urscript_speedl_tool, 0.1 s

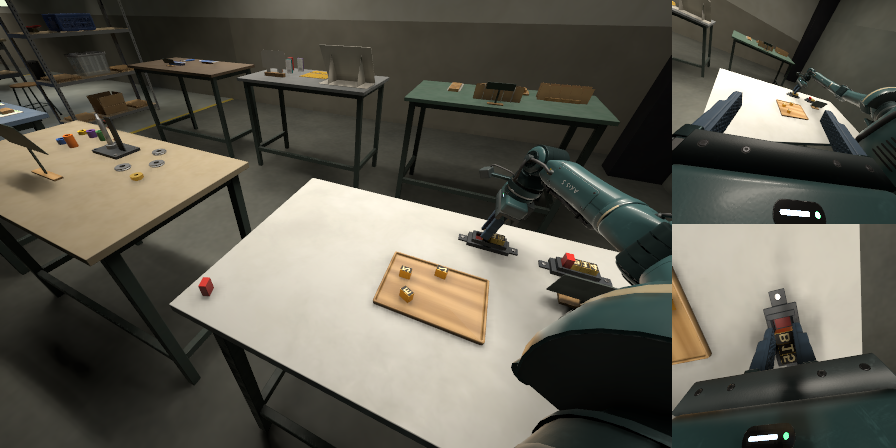R 390 459 560, -21 97 11, 44 0 90, 25. L -317 184 139, 70 7 71, 71 -21 -68, 110. Base. Head -25 38. Camera 503, 0 61 79, 100 0 0

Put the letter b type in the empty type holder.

speedl(in_tool([-0.015, 0.000, 0.009, -0.03, -0.07, 0.07]), a=5) # right
rq_move(212) # right
speedl(in_tool([0.000, 0.000, 0.000, 0.00, 0.00, 0.00]), a=5) # left
rq_move(0) # left
set_base([0.000, 0.000, 0.00])
set_head([0.00, 0.00])
